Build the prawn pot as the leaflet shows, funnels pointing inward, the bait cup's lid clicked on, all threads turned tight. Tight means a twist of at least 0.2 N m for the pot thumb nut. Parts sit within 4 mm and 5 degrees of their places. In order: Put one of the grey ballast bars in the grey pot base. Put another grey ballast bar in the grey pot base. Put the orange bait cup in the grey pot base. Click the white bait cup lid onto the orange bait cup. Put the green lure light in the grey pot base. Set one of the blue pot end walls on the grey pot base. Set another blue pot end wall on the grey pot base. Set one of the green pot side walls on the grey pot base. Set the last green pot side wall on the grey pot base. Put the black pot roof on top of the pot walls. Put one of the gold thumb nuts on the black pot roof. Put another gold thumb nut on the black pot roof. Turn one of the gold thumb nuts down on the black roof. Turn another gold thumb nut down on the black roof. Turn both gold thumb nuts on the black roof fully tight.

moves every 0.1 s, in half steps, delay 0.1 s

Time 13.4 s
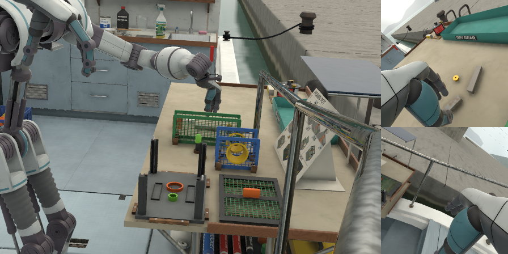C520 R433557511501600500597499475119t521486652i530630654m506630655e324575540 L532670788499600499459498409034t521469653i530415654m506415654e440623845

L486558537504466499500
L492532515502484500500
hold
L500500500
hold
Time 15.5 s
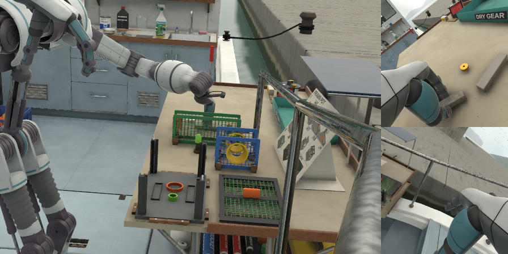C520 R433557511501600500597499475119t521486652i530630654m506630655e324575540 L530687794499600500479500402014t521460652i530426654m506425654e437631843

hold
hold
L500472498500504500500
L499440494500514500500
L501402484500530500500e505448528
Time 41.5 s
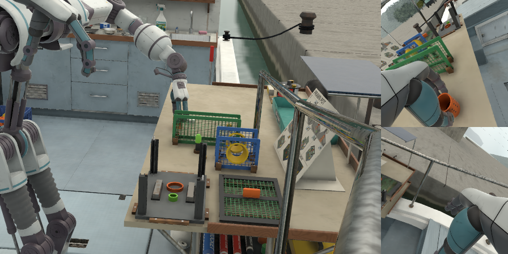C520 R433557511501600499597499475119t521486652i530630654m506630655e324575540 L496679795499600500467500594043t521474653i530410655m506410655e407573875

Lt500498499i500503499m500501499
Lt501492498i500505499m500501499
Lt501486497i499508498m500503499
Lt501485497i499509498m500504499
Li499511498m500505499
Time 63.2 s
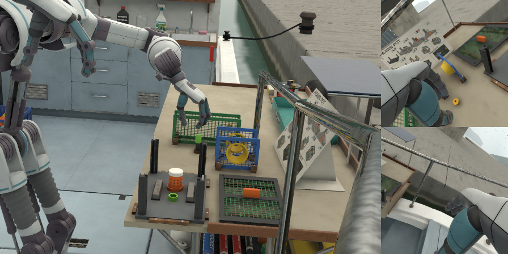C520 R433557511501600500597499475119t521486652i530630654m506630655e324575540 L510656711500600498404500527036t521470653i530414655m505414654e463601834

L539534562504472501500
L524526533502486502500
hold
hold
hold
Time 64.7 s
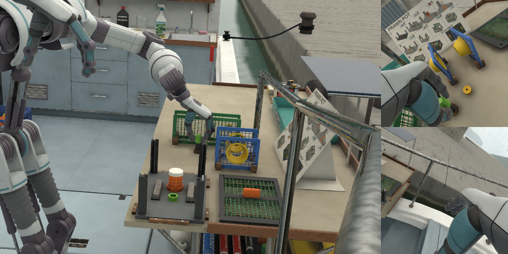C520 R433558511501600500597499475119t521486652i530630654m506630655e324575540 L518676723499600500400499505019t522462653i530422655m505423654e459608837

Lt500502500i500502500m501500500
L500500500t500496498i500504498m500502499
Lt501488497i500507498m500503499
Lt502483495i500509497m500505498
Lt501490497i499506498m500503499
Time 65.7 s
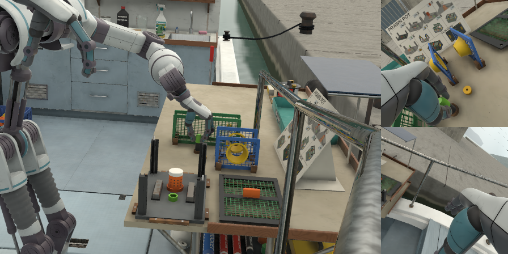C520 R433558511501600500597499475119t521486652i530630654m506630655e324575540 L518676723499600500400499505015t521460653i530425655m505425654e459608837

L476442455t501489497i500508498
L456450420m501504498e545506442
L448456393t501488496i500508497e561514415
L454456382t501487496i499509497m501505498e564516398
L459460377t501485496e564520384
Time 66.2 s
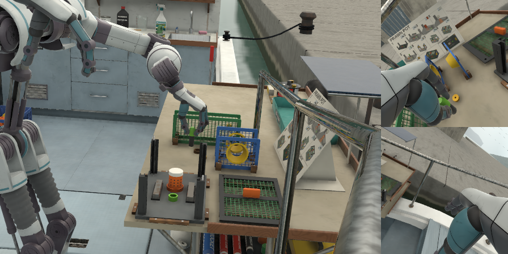C520 R433557511501600499597499475119t521486652i530630654m506630655e324575540 L510663707500600499400500505014t521460653i530425655m506425654e466607828

L463456376i499509497e560516376
L465460376e557512369
L469462375e551508366
L475466372e542504361
L478468370e534500361
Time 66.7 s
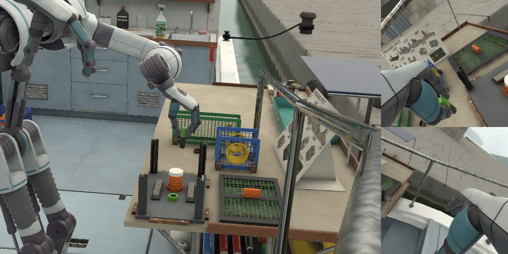C520 R433557511501600499597499475119t521486652i530630654m506630655e324575540 L501653677499600500400499505014t521459653i530425655m506425654e481611797

L480472369e527498360
L482478369e519496361
L484488369e510498363
L488494366e500496366
L488510368e499474374
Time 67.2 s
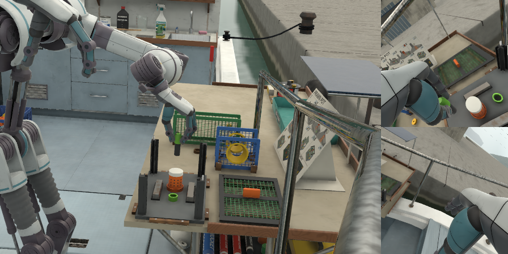C520 R433557511501600499597499475119t521486652i530630654m506630655e324575540 L497648644499600500400499505014t521459653i530425655m506425654e487611762

L491528372e496470381
L495554387e487492399
L497578407e476524417
L498582441e475534449
L501566469
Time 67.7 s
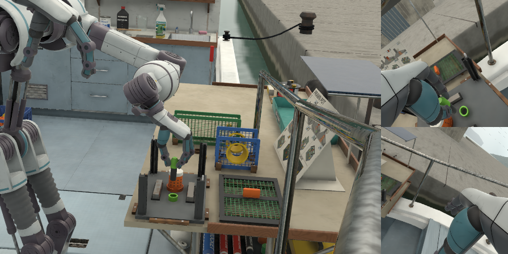C520 R433558510501600499597499475119t521486652i530630654m506630655e324575540 L495659615499600501400499505014t521459653i530425655m506425654e485609733

L503538491
L500518500
hold
hold
hold
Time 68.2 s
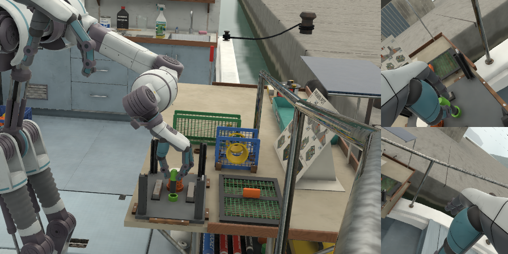C520 R433557511501600499597499475119t521486652i530630654m506630655e324575540 L495666613499600500400499505014t521459653i530425655m506425654e482613730

L502502500
L502506502
L502510502
L500512502502500498500
L500512500
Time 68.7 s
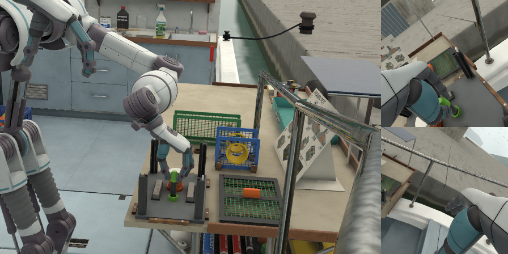C520 R433558511501600500597499475119t521486652i530630654m506630655e324575540 L496668613499600500400499505014t521459653i530425655m506425654e482614730

L500512500
L500510500
L500510500
L500510500
L500510500
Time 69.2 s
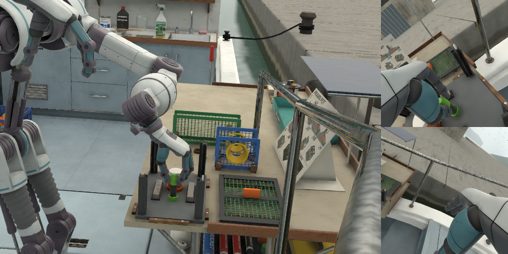C520 R433558511501600500597499475119t521486652i530630654m506630655e324575540 L496670613500600501400500505014t521459653i530425655m506425654e482615730

L500510500
L500510500
L500512500
L500510500
L500510500
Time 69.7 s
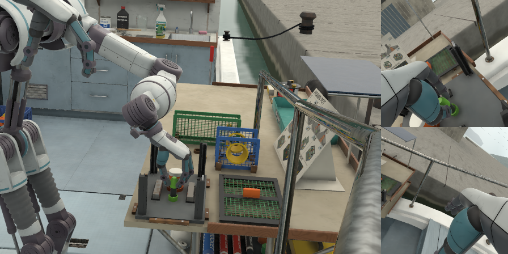C520 R433558511501600500597499475119t521486652i530630654m506630655e324575540 L496673613500600500400500505014t521459653i530425655m506425654e481616730

L500500500
hold
hold
hold
hold
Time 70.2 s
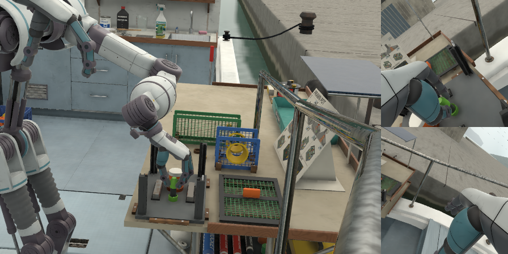C520 R433558511501600500597499475119t521486652i530630654m506630655e324575540 L496673613500600501400500505014t521459653i530425655m506425654e481617730

hold
Lt501489496i500508497
Lt500496499i500503499m500502499
Lt500501500i500499500m500499500
hold
Li500499500m500499500
Lt500501500i500499500m500499500
Lt500502500i500497500m500497500
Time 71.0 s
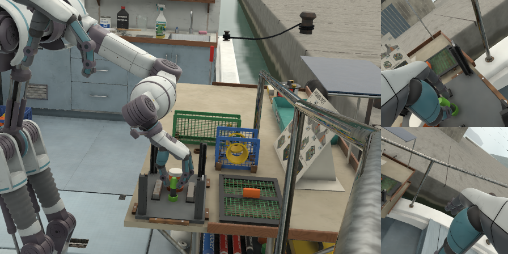C520 R433558511501600500597499475119t521486652i530630654m506630655e324575540 L495673613500600501400500505017t521461653i530424655m506423654e481617730

Lt500506500i500493500m500493500
Lt500506500m500494500
Lt500503500i500497500m500497500
L500498500
L500476500t500503500i500497500m500497500
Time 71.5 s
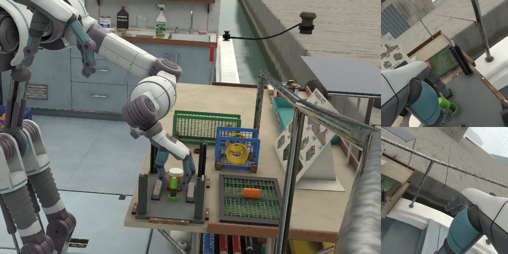C520 R433558511501600500597499475119t521486652i530630654m506630655e324575540 L496673613500600501400500505030t521467653i530417655m506417654e481617730

L503450504500502500500t500498500i500501500m500501500
L514432522500510500500t500495500i500505500m500505500
L528432546500520500500t500495500i500505500m500505500e531456566
L549434573500536498500t501500500i500501500m501500500e539450609
L562438591499550496500t501496499i500503499m500501499e537446640
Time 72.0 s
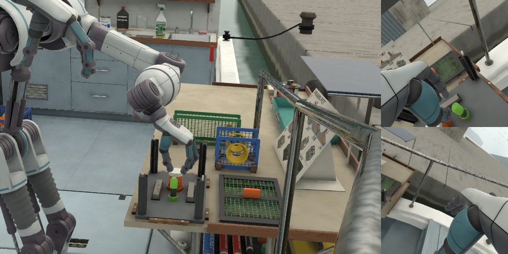C520 R433558510501600500597499475119t521486652i530630654m506630655e324575540 L499660618501600500401501514022t521463653i530421655m506420654e485611736

L568448604501560496500t500501500i500501500m500501500e529450661
L571456608503568495500t500499500m500501500e516450668
L575462607503574495500t500495499i500504499m500502500e502452668
L577468607503576495500t501487497i500509498m500504499e490452658
L572480602503572495500t501486496i499509497m500505498e484454636
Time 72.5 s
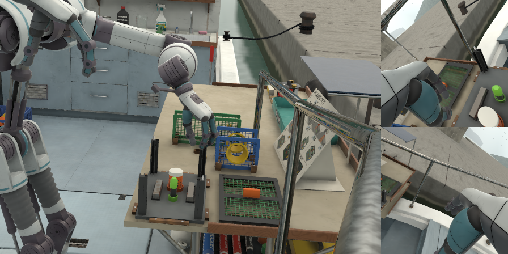C520 R433557511501600500597499475119t521486652i530630654m506630655e324575540 L516648644507600501424505565018t522461652i530424654m506421654e490598773

L568486594503566495500t499505501i500497501m500499500e484446610
L565496588504562497500t499510503i500493502m500498501e484454588
L567498586506558497500t499510503
L567502586506556497500
L572504589506554497500
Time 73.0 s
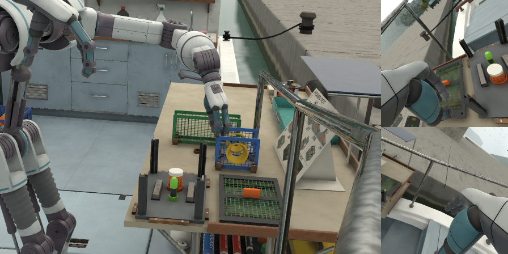C520 R433558511501600500597499475119t521486652i530630654m506630655e324575540 L533646666512599501469503595019t521462653i530422654m506422654e486587799

L575508595506550497500
L563514585506540497500
L549510565504528497500
L528508536502516500500e498502502
hold
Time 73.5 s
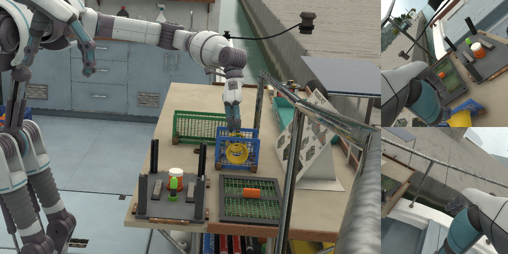C520 R433557511501600499597499475119t521486652i530630654m506630655e324575540 L548648686514599499504501600019t521462653i530422655m506422654e483589807

hold
hold
hold
L496516499
L493532497
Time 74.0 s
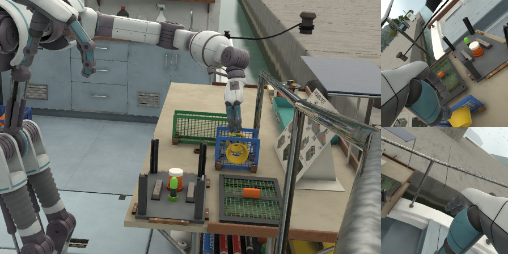C520 R433558511501600500597499475119t521486652i530630654m506630655e324575540 L548648687514599499505500600019t521462653i530422655m506422654e483589807

L493542497502502500500
L497536496t500498500i500502500m500501500
L498536498t500495500i500505500m500505500
L498536500
L500522502t500496500i500505500m500505500
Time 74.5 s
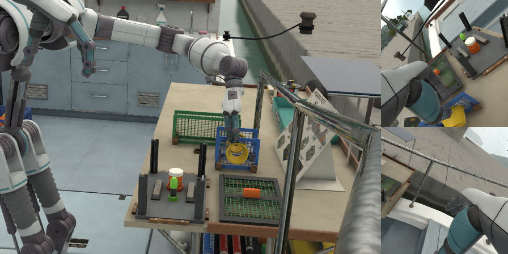C520 R433558511501600500597499475119t521486652i530630654m506630655e324575540 L547658686514599500506499600014t522459653i530425655m506424654e482593806

Lt500496500i500504500m500504500
L500500500t500496499i500503499m500501500
Lt499500500i500501500m500501500
Lt500498500i500504500m500504500
Lt500502500i500499500
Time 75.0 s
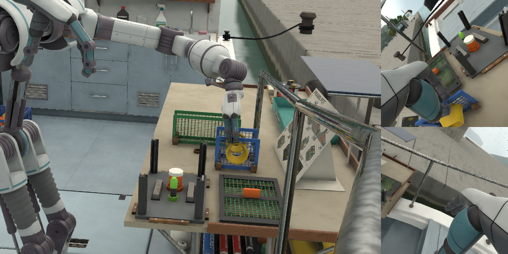C520 R433558511501600500597499475119t521486652i530630654m506630655e324575540 L547659686514599500506499600006t521455653i530429655m506429654e482594806

Lt500501500m500505500
Lt500497499i500503499m500501499
Lt501487497i500509498m500502499
Lt502479494i499514496m500504498
Lt502479493i499513495m500506497
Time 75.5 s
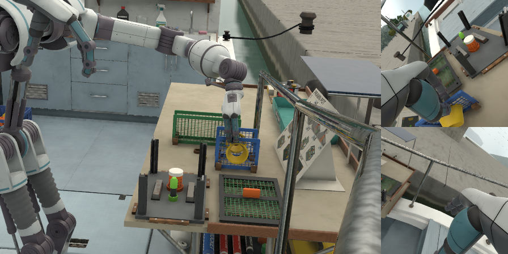C520 R433558511501600500597499475119t521486652i530630654m506630655e324575540 L547659686514599500506499600002t522454653i530432654m506432654e482594806

Li499514495m501507497
Lm501508496
Lt502480493
Lm500507497
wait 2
L500474500
L501450492e506470499
L502428461
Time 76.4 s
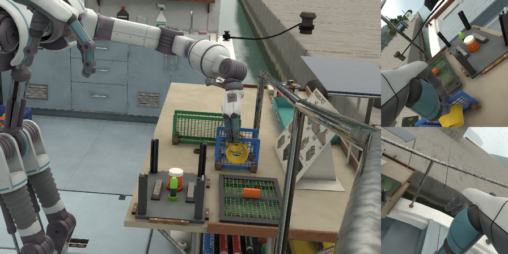C520 R433558511501600500597499475119t521486652i530630654m506630655e324575540 L547658686514599500506499600001t521453653i529432655m506432655e482594806

L498430427
L491436396
L486442383e530470414
L473450377e528470410
L466452380e522470413
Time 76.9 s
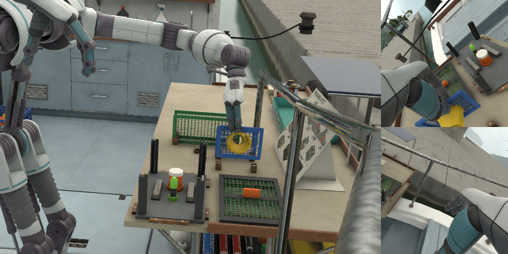C520 R433557511501600499597499475119t521486652i530630654m506630655e324575540 L546643671514599500506500600000t521453653i529432655m506432655e488586793

L452456384e519474418
L443460388498500498500e513474423
L433464390e510476425
L427466392e508476426
L420468396e506476428
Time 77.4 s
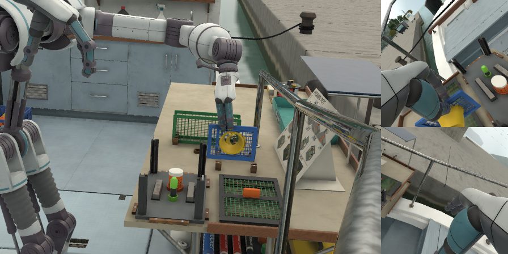C520 R433557511501600499597499475119t521486652i530630654m506630655e324574540 L534631639514599500506499600000t521453653i529432655m506432655e493579772

L414472401e502478429
L411472403498502500500i500515494e498478429
L409472406e496476428
L406478408e495480424
L406480408e493480422
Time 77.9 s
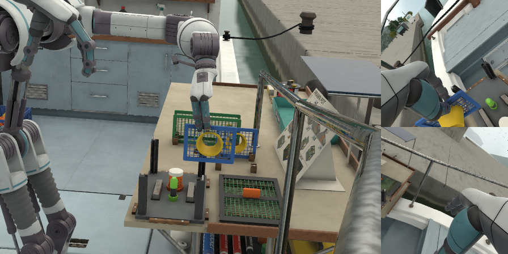C520 R433557511501600499597499475119t521486652i530630654m506630655e324574540 L513624614514599499506500600000t521453653i530433655m506432655e493573753

L408480408e488478419
L412484411e484482417
L427490427498500498500e485488432
L448498446e487496449
L473504472e491500473
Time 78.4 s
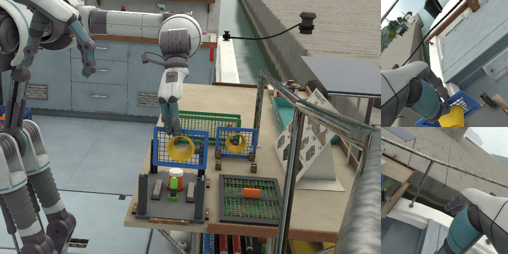C520 R433558511501600499597499475119t521486652i530630654m506630655e324575540 L493620594514599499506500600000t521453653i530433655m506432655e491568732

hold
hold
hold
hold
L506500499497498507500
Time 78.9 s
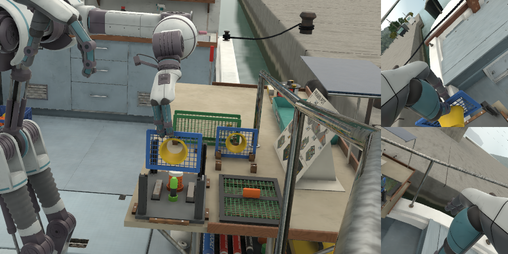C520 R433558511501600499597499475119t521486652i530630654m506630655e324575540 L488621588514599498506501600000t521453653i530433655m506432655e490568729

L512502498494496513500
L512512500494496513500
L506518501
hold
hold
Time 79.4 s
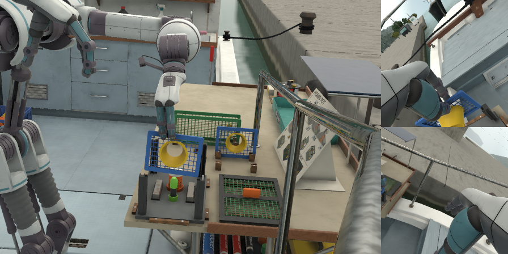C520 R433558511501600500597499475119t521486652i530630654m506630655e324575540 L489623588508600495504504600000t521453653i530433655m506432655e490573731

hold
hold
L500502500
hold
hold
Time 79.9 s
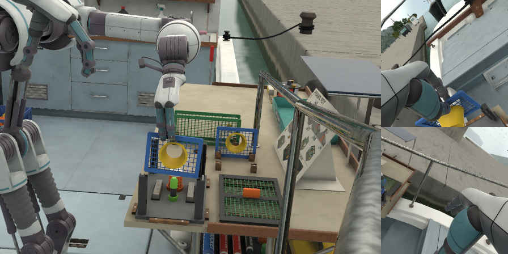C520 R433558511501600500597499475119t521486652i530630654m506630655e324575540 L489623588508600495504504600000t521453653i530433655m506432655e490573731

L502500500
hold
hold
hold
hold
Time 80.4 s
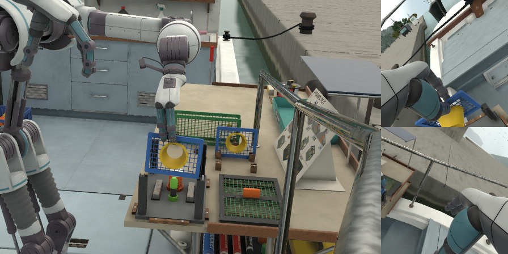C520 R433558511501600500597499475119t521486652i530630654m506630655e324575540 L489623588508600495504504600000t521453653i530433655m506432655e490573731

L500508500t503481493
L500514498
L504514499
L508508499502500498500
L504506499501500496500
L494508499499500494500
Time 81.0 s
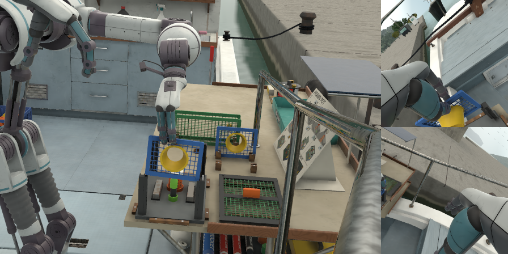C520 R433558511501600500597499475119t521486652i530630654m506630655e324575540 L490626588508600496504504600000t521453653i530433655m506432655e490575730

L488510502499500492500
L488510502499500492500
L492506501499500494500
hold
hold
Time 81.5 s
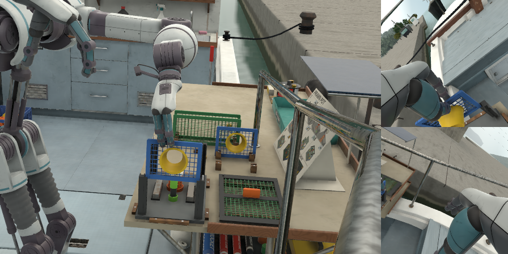C520 R433558511501600500597499475119t521486652i530630654m506630655e324575540 L488628588514599495504504600000t521453653i530433655m506432655e490574731

hold
hold
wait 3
L500514498502500500500e499498496
L500534498e499508494
L500556498e499524496
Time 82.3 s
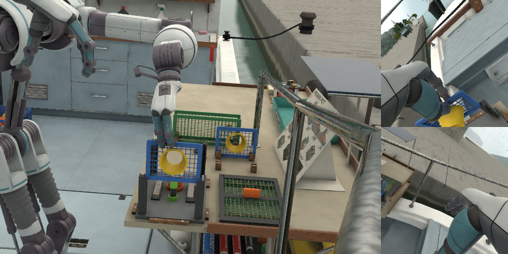C520 R433558511501600499597499475119t521486652i530630654m506630655e324575540 L488630588514599496504504600000t521453653i530433655m506432655e490574730

L500572500e498538498
L500578500e498542498
L500578500e496542499
L498572500e496540499
L498560500e496532499
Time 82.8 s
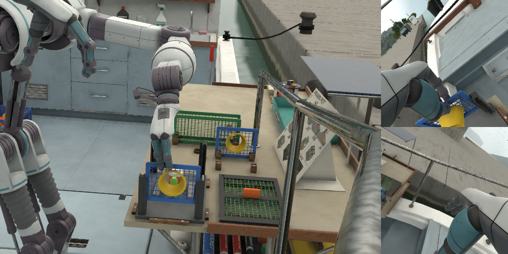C520 R433558511501600500597499475119t521486652i530630654m506630655e324575540 L488648588514599496504503600000t522453653i530433655m506432655e489583730

L500546500
L500534500
L500522500
L500516500i499516493m501508496
L500510500
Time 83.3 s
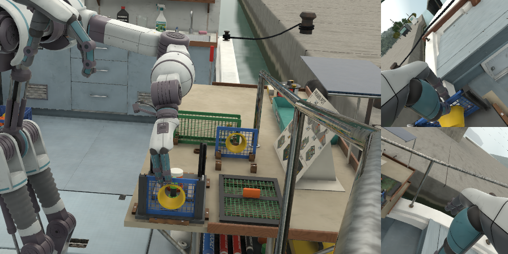C520 R433558511501600499597499475119t521486652i530630654m506630655e324575540 L488657588514599496504503600000t522453653i530433655m506432655e489589729

hold
hold
L500500500
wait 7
Lt503482494i498514494m500507497
Lt501491497i499507497m500503498
Lt500501500i501500500m501500500
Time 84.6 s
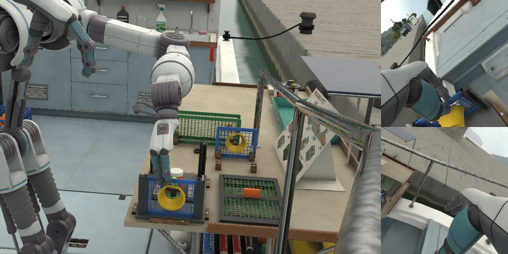C520 R433558511501600500597499475119t521486652i530630654m506630655e324575540 L488658588514599496504504600000t522454653i531433654m506432655e488589729

Li501500500m500499500
Li500499500
Lt500500499m500499500
Lt500501500i500499500m500498500
Lt500505500i500495500m500494500
Lt500505500i500493499
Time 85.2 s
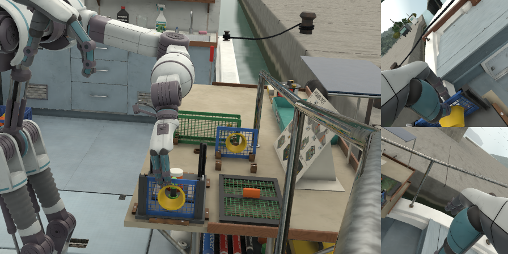C520 R433558511501600500597499475119t521486652i530630654m506630655e324575540 L488658588514599496504504600005t522456653i531431655m506430655e488589729

Lt500503500i499495500m500497500
Lt500499500i499498500
L500484500t500501500i499497500m500498499
L500462502500498500500t500499500i500499500m500499500
L515448520500488498500t500503500i500497500m499497500
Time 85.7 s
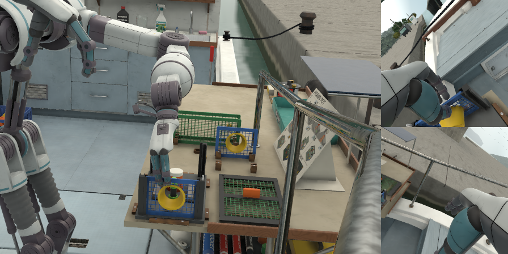C520 R433558511501600500597499475119t521486652i530630654m506630655e324575540 L488657588514599496504503600014t521459653i530425654m506425655e489589729

L539452550499474496500
L562466577499460492500e520470570
L576478591498448490500m500499500e517478576
L583488596496436488500e512492573
L583496596494428489500e507508566
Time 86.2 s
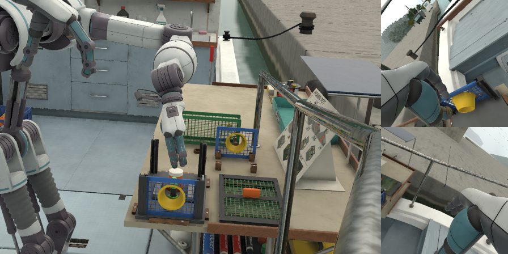C520 R433558511501600500597499475119t521486652i530630654m506630655e324575540 L499647601519598499479505598020t521462653i530422654m505422655e492582741

L583500594492424487500e505516554
L580502592489422486500e501520540
L580504590489420486500e498524527
L578502588488418486500e496526515
L575506587486418486500e497530505
